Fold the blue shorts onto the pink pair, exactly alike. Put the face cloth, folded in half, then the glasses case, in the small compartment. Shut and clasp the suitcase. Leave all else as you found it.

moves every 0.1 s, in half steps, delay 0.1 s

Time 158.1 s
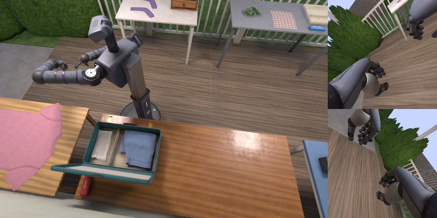C562 R305803531503597524424486564020t515529624i521564625m504564625r487565621l473567609e379778560 L260804515497600503516503401020t515471624i521436625m504435625r487435622l472433609e290719422

B509500500
B509500500
B508500500
B506500500
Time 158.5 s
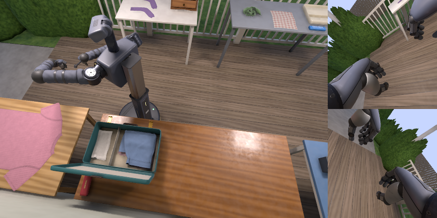C562 R303803533502597525424485563020t515529624i521564625m504564625r487565621l473567609e376778562 L259803517496600503516504401020t515471624i521436625m504435625r487435622l472433609e287719425

B504500500
hold
hold
hold
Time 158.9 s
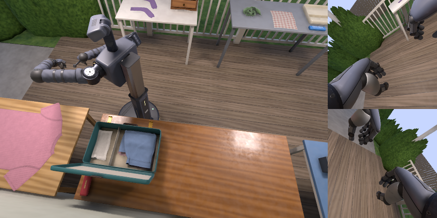C562 R302802533502597525424485563020t515529624i521564625m504564625r487565621l473567609e374778563 L257802517496600503516504401020t515471624i521436625m504435625r487435622l472433609e285719426

hold
hold
hold
hold
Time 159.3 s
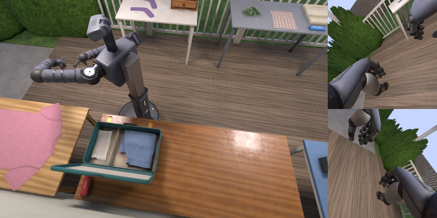C562 R302802533502597525424485563020t515529624i521564625m504564625r487565621l473567609e374778563 L257803517496600503516504401020t515471624i521436625m504435625r487435622l472433609e285719426

hold
hold
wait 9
B500500497
B500500484
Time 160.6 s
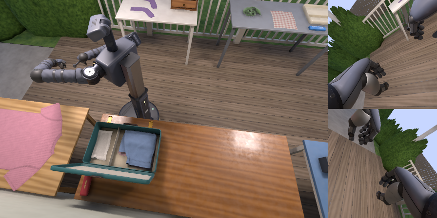C562 R302802534502597525424485563020t515529624i521564625m504564625r487565621l473567609e374778563 L257803518496600503516504401020t515471624i521436625m504435625r487435622l472433609e285719426

B500500466
R501500504 L503500506 B500500450
B501500441
R504498501 B504500436
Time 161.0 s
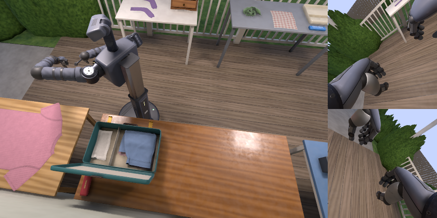C562 R307803540504597525428485568020t515529624i521564625m504564625r487565621l473567609e382778565 L261803528496600503509504400020t515471624i521436625m504435625r487435622l472433609e284719434

R502500502 B507501444
B502501476
R496502497 L494502497 B503501502
B511501524
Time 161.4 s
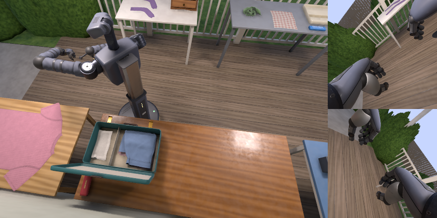C562 R317803558507597523439486578020t515529624i521564625m504564625r487565621l473567609e394778570 L270803551496600503495503400020t515471624i521436625m504435625r487435622l472433609e279719454

R498494486 L498494486 B522502541
B531503551
L491510507 B539503557
B544503561
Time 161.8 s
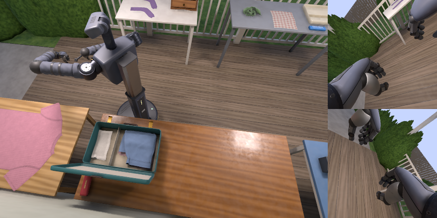C562 R302802549503597525430485570020t515529624i521564625m504564625r487565621l473567609e376778573 L256802538496600504507504400020t515471624i521436625m504435625r487435622l472433609e275719444

B544503563
R501498494 B540503559
B533502550
B525502536
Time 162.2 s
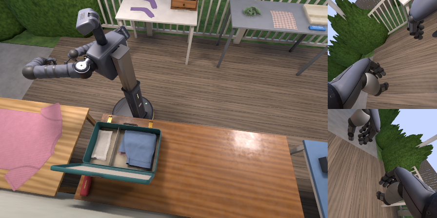C562 R274803540499597525418485555020t515529624i521564625m504564625r487565621l473567609e343778576 L231803519496600503525504403020t515471624i521436625m504435625r487435622l472433609e269719431

R506498503 B514501520
L505494505 B505501507
R507496505 L507494505 B503501510
B507501524
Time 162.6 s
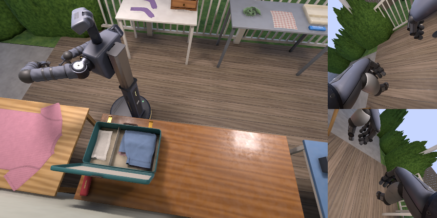C562 R264803535498597525414485550020t515529624i521564625m504564625r487565621l473567609e331778576 L222803511496600503532504405020t515471624i521436625m504435625r487435622l472433609e267719426

R498500498 L499502496 B512502538
R493504493 L493506493 B516502547
B520502553
B523502558
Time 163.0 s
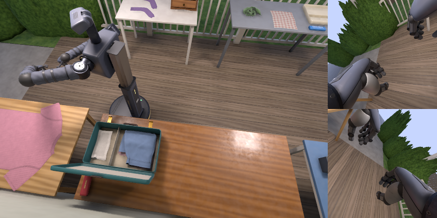C562 R256802523495597524409485540020t515529624i521564625m504564625r487565621l473567609e318778571 L218803495495600502542504409020t515471624i521436625m504435625r487435622l472433609e270719415

B525502564
R500500500 B526502569
L499500496 B527503571
B527502571
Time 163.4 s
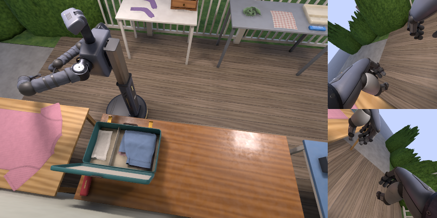C562 R243802499490597523403485520020t515529624i521564625m504564625r487565621l473567609e293778559 L211802464495600501560504420020t515471624i521436625m504435625r487435622l472433609e279719396

L500500498 B526502567
B524502563
B521502558
B518502550
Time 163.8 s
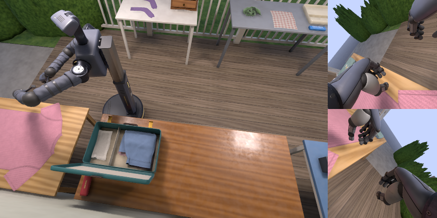C562 R233803471485597520401485498020t515529624i521564625m504564625r487565621l473567609e269778540 L210803429495600500576504436020t515471624i521436625m504435625r487435622l472433609e292719378

B515501541
R502498502 B512501530
L499498504 B507501519
R499500506 L499498506 B503501509
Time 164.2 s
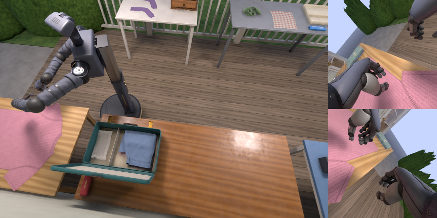C562 R231803453482597518402485485020t515529624i521564625m504564625r487565621l473567609e257778527 L213803409495600499584504446020t515471624i521436625m504435625r487435622l472433609e301719370

hold
L501498504
hold
hold
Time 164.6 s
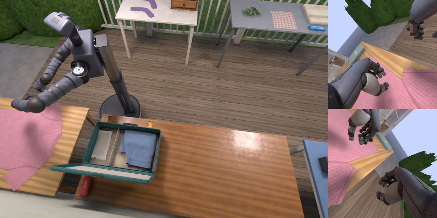C562 R231803452482597517402485484020t515529624i521564625m504564625r487565621l473567609e256778526 L213803408495600499585504447020t515471624i521436625m504435625r487435622l472433609e302719369

hold
hold
hold
hold
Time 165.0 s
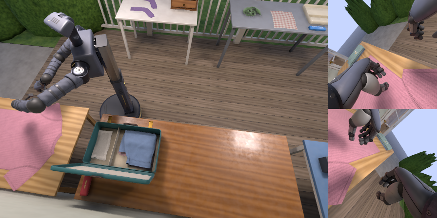C562 R231803451482597517403485484020t515529624i521564625m504564625r487565621l473567609e256778526 L214803407495600499585504448020t515471624i521436625m504435625r487435622l472433609e302719369

R501496506 L499496490500494500500t500508500i500492500m500492500r500492500l500491500 B500500500
R500492514498498498500 L499490478500486500500t500517500i500483500m500485500r500486500l500483500e509494495
R501486522498496498500 L498484467502476500500t500524500i500476500m500482500r500479500l499480500e515490492
R502484529498494498500 L499482460502470498500t500527500i500475500m500479501r500475500l500480498e515490492
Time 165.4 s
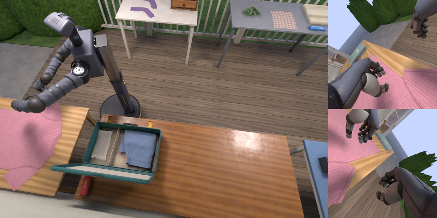C562 R231802453483597517403486483020t515529624i521564625m504564625r487565621l473567609e255778527 L214802405495600499588504452034t515478624i521428625m504428625r487428622l472425609e303718368

R502480533498494498500 L501480452500468498500t500523500i500477500m500473500r501476500l501481494e522492489
R501480534499496496500 L503478448500466498500t500517499i500485499m500478499r501482499e526498485
R501480534499494496500 L505478446500464498500t500510498i500493499m500486499l501492496e531508482
R502480533498494498500 L505480446500462500500i500497499r500494499l499494497e533516480
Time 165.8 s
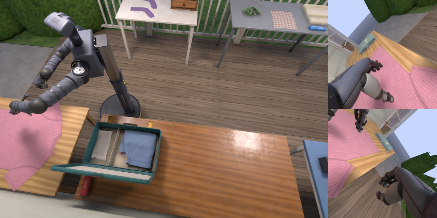C562 R231798459484598515403487479020t515529624i521564625m504564625r487565621l473567609e254778534 L214797395496600499596503474095t515508624i521397625m504399626r488399622l473403606e308717366

R502480533498494498500 L510480445502462500500l499494497e531516482
R502480533499494496500 L512480445502462498500
R502482533499494496500 L513480447500464498500
R502482533499494496500 L513480449500464498500
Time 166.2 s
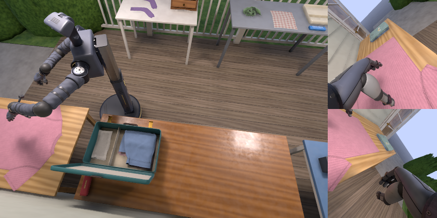C562 R232794466486598513404489475020t515529624i521564625m504564625r487565621l473567609e252777542 L216793383497600499600503502096t515512623i521395624m504394625r488393621l472396603e314719362

R502482533499496496500 L515482448500464498500
R502482531498494498500 L515482448500464498500
R502482531498494498500 L517482448502464500500
R500482530499494496500 L517484448502464500500
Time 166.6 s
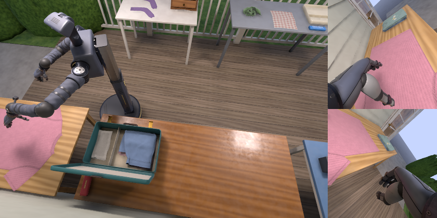C562 R232790473487599511405491471020t515529624i521564625m504564625r487565621l473567609e252777549 L219789372499600499596501529096t515512623i521395624m504394625r488393621l472396602e318718361

R500482530499494496500 L519484450500464498500
R500482528496494497500 L519484450500462498500
R502484529498496498500 L521484450500464500500
R502484531499496496500 L523486449498464500500
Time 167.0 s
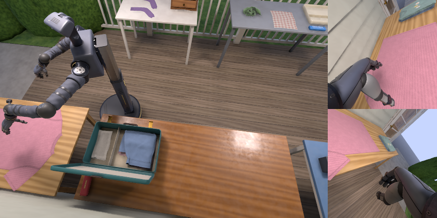C562 R232786479489599508406493467020t515529624i521564625m504564625r487565621l473567609e252776556 L223786360499600500584500554096t515512623i521395624m504394625r488393621l472396602e322718360

R502482529499494496500 L527486447496464499500
R500482530498494498500e499486534 L530486446496464499500
R502482531498496498500e493474539 L534486446498464500500
R502482531498496498500e490464543 L540486447498464502500
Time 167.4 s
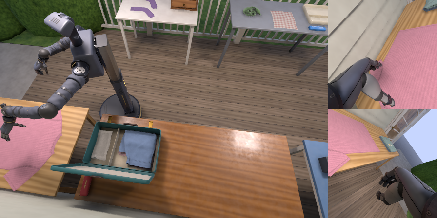C562 R233782486491599507407494463020t515529624i521564625m504564625r487565621l473567609e252774562 L229782349500600498566502575096t515512623i521395624m504394625r488393621l472396602e324718359

R502482531498496498500e492462545 L544484445496464501500
R502482531498496498500e496462546 L546486444496464499500
R500482528499496496500e501472540 L548488444496464499500
R500482528499494496500 L550488444496464501500
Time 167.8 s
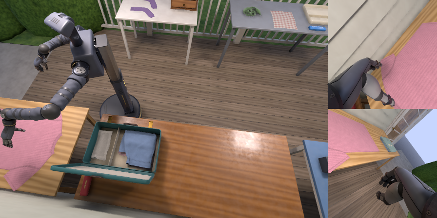C562 R233778492492600505408495460020t515529624i521564625m504564625r487565621l473567609e251766572 L238779336499600496543504590096t515512623i521395624m504394625r488393621l472396602e329718358

R500484528498494498500 L554488445496464501500
R502486527498496498500 L556488447498464500500
R503484525498496498500 L555488449498464500500
R501486524499496496500 L553490453496464499500
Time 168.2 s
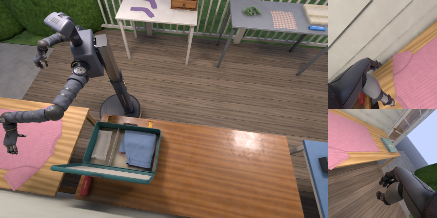C562 R233775498495600504410497457020t515529624i521564625m504564625r487565621l473567609e252763579 L249777324500600494517506598096t515512623i521395624m504394625r488393621l472396602e334719356

R501488522499496496500 L555492455496462501500
R501488520498496498500 L554494457496462501500
R500490518498494498500 L554496459496464499500
R500490516 L554498461496464499500
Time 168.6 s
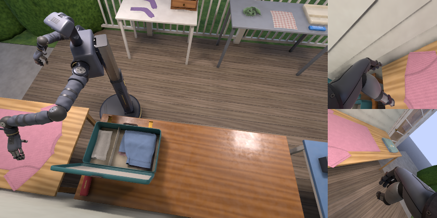C562 R234772503497600502411498454020t515529624i521564625m504564625r487565621l473567609e254762585 L261775314501600491489509599096t515512623i521395624m504394625r488393621l472396602e338720356

R500492514498498498500 L553498465496464501500
R500492512498498498500 L551500469494464501500e506500499
R501494510 L551500469492464499500e502498500
R501494510500498500500 L550500471492466499500e504498501
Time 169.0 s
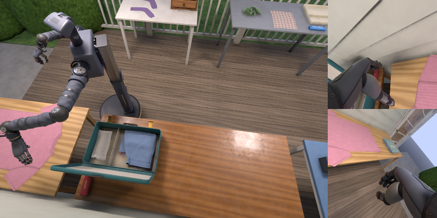C562 R234770506498600501412499452020t515529624i521564625m504564625r487565621l473567609e256760589 L273775306503599489463512592096t515512623i521395624m504394625r488393621l472396602e340721355

R500494512 L552500471492466499500
R501492510500498500500 L554500471492464499500
R501494510 L554500473492464499500
R501494510500498498500 L552500473492464499500
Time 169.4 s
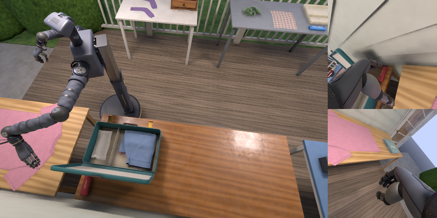C562 R234769508498600501413499451020t515529624i521564625m504564625r487565621l473567609e257759591 L284775300507598484440517578096t515512623i521395624m504394625r488393621l472396602e341722355

R501496508 L552500475490464499500
R499496508 L554500477490464499500
R499496506498498500500 L556500477492464501500
R501496504 L555500479492466501500
